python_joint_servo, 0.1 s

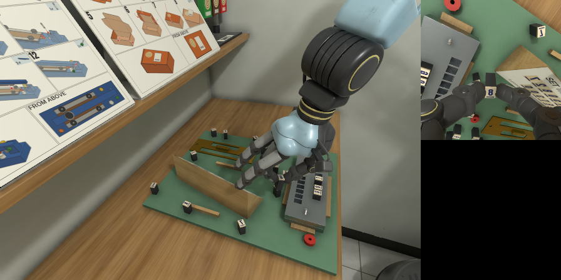R joints -5 40 16 108 -41 27 29, 725 176 132, 22 -6 -97, 89 41 18, 9, tips 0 -18 175, 30 101 174, 0 15 177, -30 98 175. Torso joints 626. Camera 696 589 511, 37 -74 -56, -91 -40 -8
arm.servo_j([-0.093, 0.700, 0.277, 1.893, -0.715, 0.463, 0.503])
arm.gripper.move(0.009)
arm.move_thumb(0.000, -0.018, 0.175)
arm.move_index(0.030, 0.101, 0.174)
arm.move_middle(0.000, 0.015, 0.177)
arm.move_ring(-0.030, 0.098, 0.175)
torso.move(0.626)

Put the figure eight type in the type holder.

arm.servo_j([-0.133, 0.686, 0.203, 1.896, -0.543, 0.473, 0.793])
arm.gripper.move(0.000)
arm.move_thumb(0.000, -0.011, 0.173)
arm.move_index(0.030, 0.096, 0.176)
arm.move_middle(0.000, 0.005, 0.174)
arm.move_ring(-0.030, 0.096, 0.176)
